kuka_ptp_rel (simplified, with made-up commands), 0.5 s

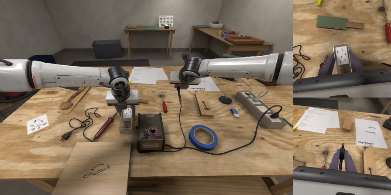R joints 105 25 -119 78 -115 51 74, 718 -181 98, 67 -7 -74, -10 -99 0, 18. L joints 101 22 -113 87 -95 65 69, 572 97 29, 29 0 -96, 3 -100 0, 53. Torso joints 389. Base. Head 0 39. Camera 156 0 469, 78 0 -63, 0 -100 0

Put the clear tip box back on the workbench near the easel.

R: PTP_REL {A1 -0.03, A2 -0.03, A3 0.01, A4 -0.07, A5 0.02, A6 -0.01, A7 -0.04}
R: GRIP(0.0)
L: PTP_REL {A1 6.35, A2 1.44, A3 4.13, A4 -0.26, A5 6.04, A6 7.75, A7 -0.85}
L: GRIP(49.4)
